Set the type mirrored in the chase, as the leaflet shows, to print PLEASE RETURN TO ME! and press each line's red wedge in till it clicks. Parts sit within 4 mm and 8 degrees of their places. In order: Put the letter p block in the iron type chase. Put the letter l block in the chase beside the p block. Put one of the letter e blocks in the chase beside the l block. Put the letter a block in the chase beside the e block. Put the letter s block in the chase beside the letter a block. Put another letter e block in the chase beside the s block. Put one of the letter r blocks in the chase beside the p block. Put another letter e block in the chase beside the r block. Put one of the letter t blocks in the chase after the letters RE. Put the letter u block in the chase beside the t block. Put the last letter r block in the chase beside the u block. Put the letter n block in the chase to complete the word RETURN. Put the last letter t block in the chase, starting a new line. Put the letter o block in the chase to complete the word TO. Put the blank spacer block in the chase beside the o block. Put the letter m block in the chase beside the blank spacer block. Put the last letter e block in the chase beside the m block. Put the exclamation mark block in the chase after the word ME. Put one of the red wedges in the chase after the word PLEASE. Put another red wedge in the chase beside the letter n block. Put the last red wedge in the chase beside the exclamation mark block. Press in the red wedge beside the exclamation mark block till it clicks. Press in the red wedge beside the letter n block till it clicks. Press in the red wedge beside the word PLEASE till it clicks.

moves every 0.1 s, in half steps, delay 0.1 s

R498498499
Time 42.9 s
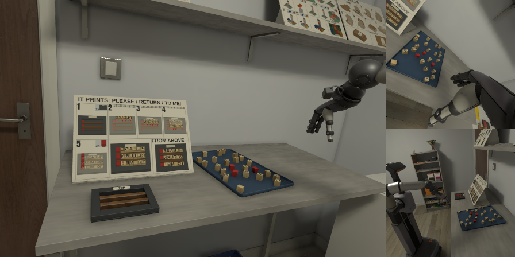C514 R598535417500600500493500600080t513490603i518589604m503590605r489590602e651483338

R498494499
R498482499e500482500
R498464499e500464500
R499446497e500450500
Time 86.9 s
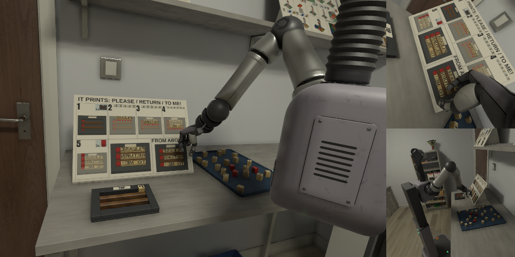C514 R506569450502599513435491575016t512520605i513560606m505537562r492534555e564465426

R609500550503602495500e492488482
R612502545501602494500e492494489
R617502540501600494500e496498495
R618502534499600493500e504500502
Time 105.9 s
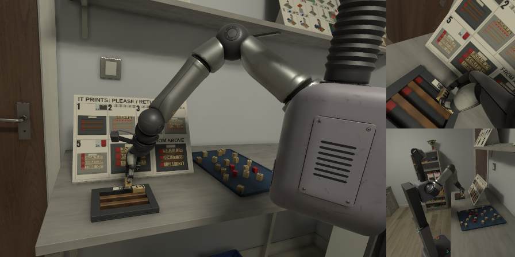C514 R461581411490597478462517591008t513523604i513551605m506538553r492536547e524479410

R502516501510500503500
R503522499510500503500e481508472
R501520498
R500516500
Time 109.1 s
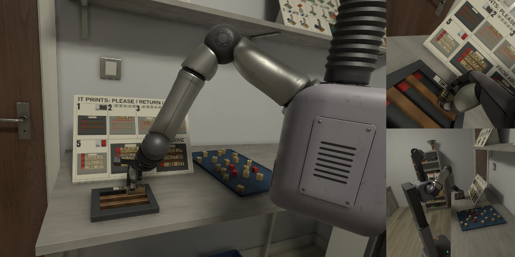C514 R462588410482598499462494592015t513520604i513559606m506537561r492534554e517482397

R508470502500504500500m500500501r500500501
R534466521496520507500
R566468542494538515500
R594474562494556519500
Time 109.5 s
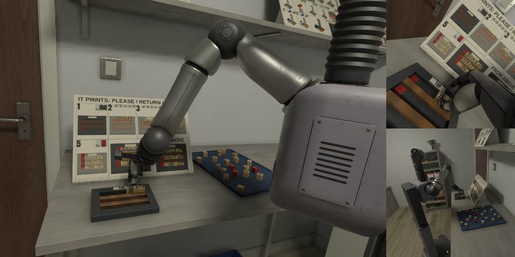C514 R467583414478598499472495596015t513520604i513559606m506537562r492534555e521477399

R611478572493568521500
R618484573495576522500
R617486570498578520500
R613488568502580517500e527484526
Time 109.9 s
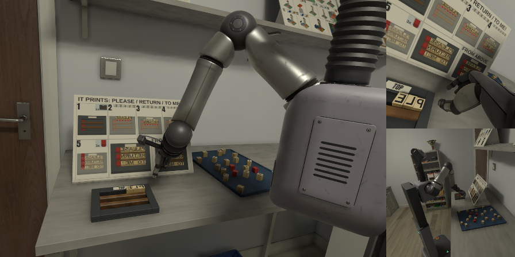C514 R486579427466594508516497599015t513520604i513559606m506537562r492534555e528472405

R608488565502580513500e525488525
R604490563503582511500
R599492560502582508500
R595492560503584506500
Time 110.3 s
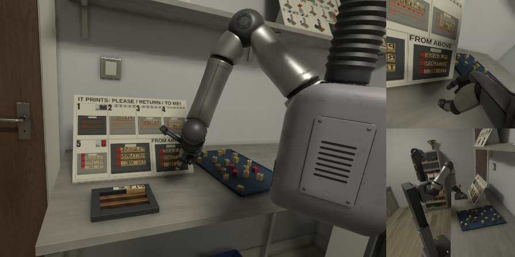C514 R503578438467591524556499583015t513520604i513559606m506537562r492534555e533470410

R591492558503582504500
R587492554502582501500
R583492552500582500500
R580492550498582499500
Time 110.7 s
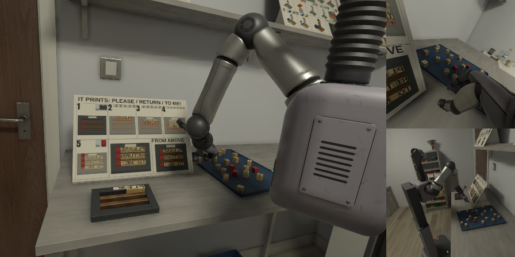C514 R519576449480590538589500545015t513520604i513559606m506537562r492534555e539471418

R576492548496582500500
R575494547494582499500
R571494545491580500500
R568496546490580501500
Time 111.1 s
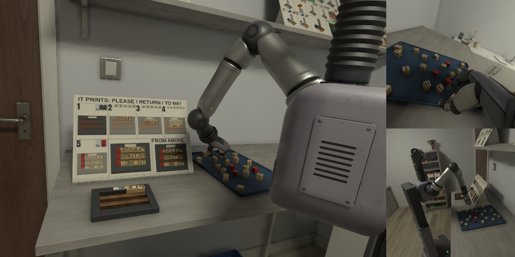C514 R534575458501591540600501496015t513520604i513559606m506537562r492534555e547474428

R567494545489580503500
R566496542488580505500
R564496541488580505500
R562498540489580508500
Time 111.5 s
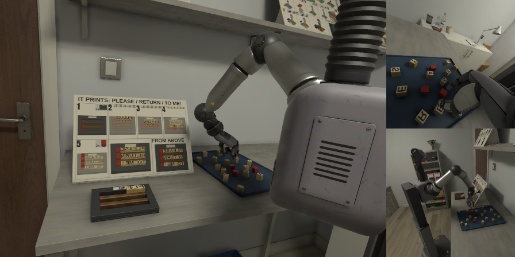C514 R546575466516594529586501449015t513520604i513559606m506537562r492534555e558479437

R560498537488578509500
R554500534489572512500
R550502529491566513500e575542529
R541504525493556512500e577544526
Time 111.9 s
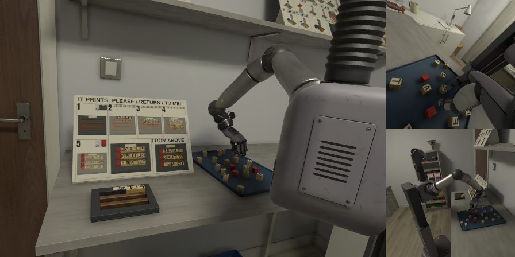C514 R557575472520597513553500415015t513520604i513559606m506537562r492534555e570486443

R533506518495544509500e571544520
R522504510497528505500
R510504503499514502500
hold
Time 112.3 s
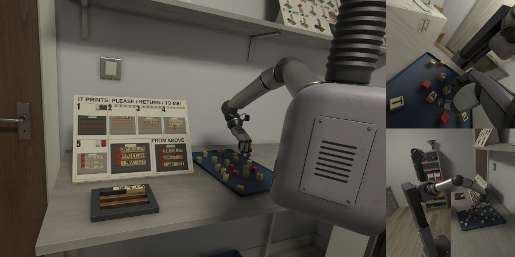C514 R562576475517598505529500404015t513520604i513559606m506537562r492534555e580492446

R498500499502502501500
hold
hold
R501498498
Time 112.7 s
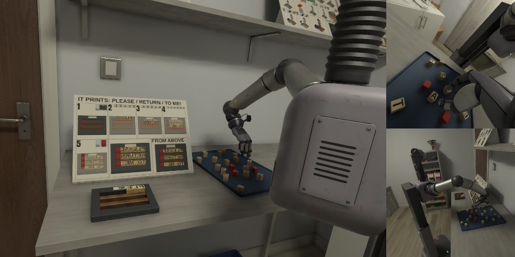C514 R562576475517598505528500404015t513520604i513559606m506537562r492534555e580492446

hold
hold
R507518495t500499500i500502500
R513538493
R516552495
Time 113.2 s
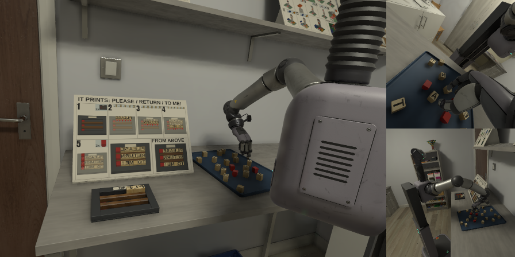C514 R563579475517598505528500404016t513519604i513560606m506537562r492534555e581493446

R512552499t500499500
R507540499
R504528500
R501514498500500500500
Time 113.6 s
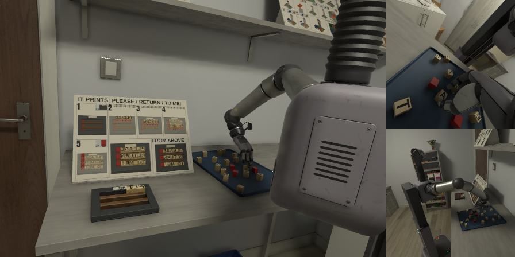C514 R565587475517598505528500404017t513519604i513560606m506537562r492534555e580498448

R501508498
hold
hold
hold
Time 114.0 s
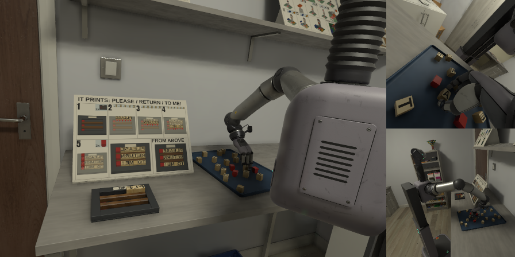C514 R565588475517598505528500404017t512518604i513560606m506537562r492534555e579499448

Rt500504500i499495500
hold
Rt500504500i500494500
Rt500504500i501493500
Ri501494500
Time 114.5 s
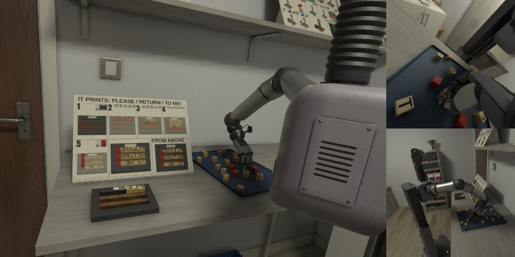C514 R565588475517598505528500404010t513523604i513554606m506537562r492534555e579499448

Rt500503500i501493499
Ri500496498
Rt501507498i501492497m500500499r500500499
Rt501512496i501489496m500500497r500500497
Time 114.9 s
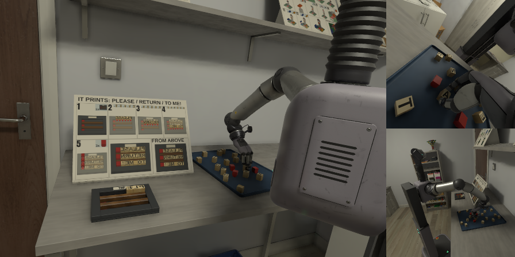C514 R565588475517598505528500404009t513522605i513552605m506537562r492534555e579499448

hold
Rt501512497i502489497m500500497
R501488498t501511497m500500497r500500498
R501478498r500500498
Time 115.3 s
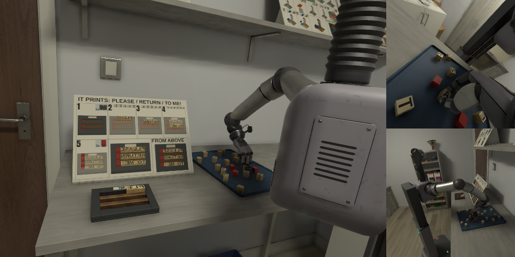C514 R565588475517598505528500404007t513524604i513552605m506537559r492534552e580498448

R499464497
R497456494500498500500m500500497r500500498
R476456480500480500500
R453460465502458501500
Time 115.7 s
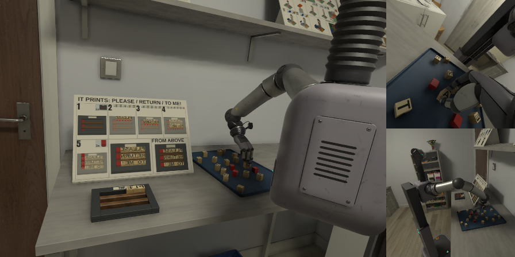C514 R565582475516599505529500404008t513524604i513552606m506537556r492534550e581494446

R428470452504438502500m500500498r500501498
R414478444504428502500
R410484440504424502500
R410488440504420502500
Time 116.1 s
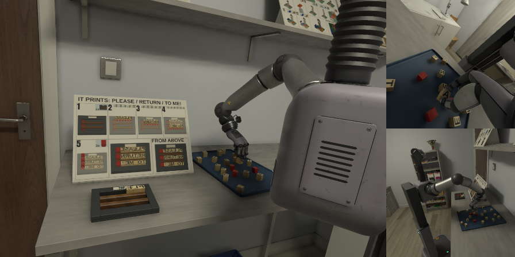C514 R552577467512598513562502422008t513524604i513552606m506537553r492535548e572486443

R410490440503420504500m500501499r499501499
R410492440502420505500e429470471
R410494440500420504500
R410494440500420504500
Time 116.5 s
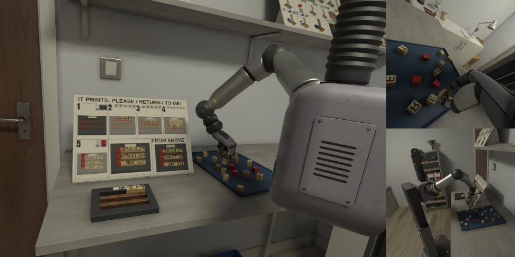C514 R536576457503598518592505461008t513524604i513552606m506538552r491536547e560481438

R408496439500420504500
R410496440500420504500
R409496442499420506500
R409496442499420506500
